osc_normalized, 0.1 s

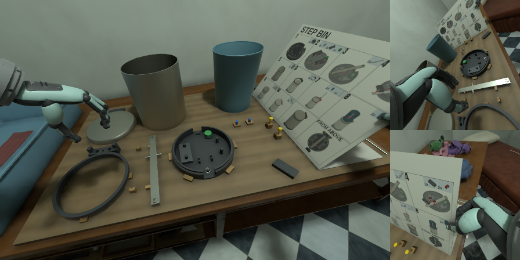R 597 -293 970, 43 61 -67, 36 -79 -49, 1, tips 13 31 105, 18 44 106, 3 45 106. L 419 300 1015, 0 0 -100, -86 51 0, 41, tips 13 -12 104, 18 -67 106, 4 -66 105. Base. Camera 258 24 1202, 70 24 -68, 25 -96 -9

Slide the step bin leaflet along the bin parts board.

[0.000, 0.000, 0.000, 0.000, 0.000, 0.000, 1.00, 0.003, 0.025, -0.009, -0.003, -0.014, -0.006, 0.000, 0.000, 0.000, 0.000, 0.000, 0.000, 0.000, 0.000, 0.000, -0.02, 0.000, 0.000, 0.000, 0.000, 0.000, 0.000, 0.000, 0.000, 0.000, 0.000, 0.000, 0.000]
